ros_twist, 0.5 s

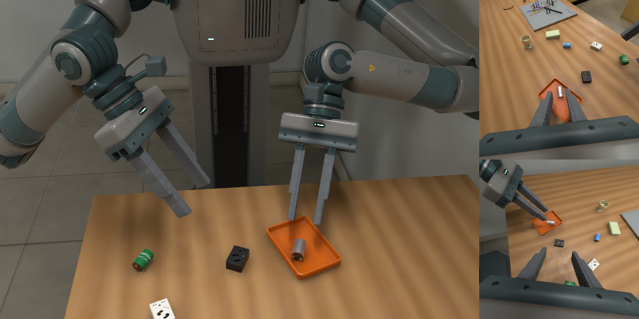R 599 -145 131, 27 51 -82, 88 -47 0, 64. L 610 42 70, 58 -25 -78, -40 -91 0, 32. Camera 1169 -151 615, -80 12 -59, 14 99 0

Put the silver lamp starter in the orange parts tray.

right_twist: {linear: {x: 0.000, y: 0.000, z: 0.000}, angular: {x: 0.00, y: 0.00, z: 0.00}}
right_gripper: {position: 0.064}
left_twist: {linear: {x: -0.029, y: 0.013, z: 0.091}, angular: {x: 0.00, y: 0.00, z: 0.00}}
left_gripper: {position: 0.032}
